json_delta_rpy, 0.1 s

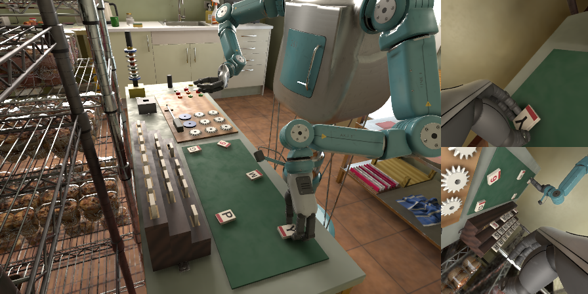R 440 -153 194, 100 2 -8, -3 100 -8, 35, tips 15 21 125, 21 71 125, 4 72 126. L 367 415 23, 0 1 -100, -16 -99 -1, 28, tips 15 -23 125, 21 -66 126, 4 -65 126. Base. Camera 678 732 501, -30 -79 -53, -94 33 3

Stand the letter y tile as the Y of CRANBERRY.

{"left": {"position": {"x": -0.3, "y": -0.1, "z": 2.7}, "grip": 0.14}}
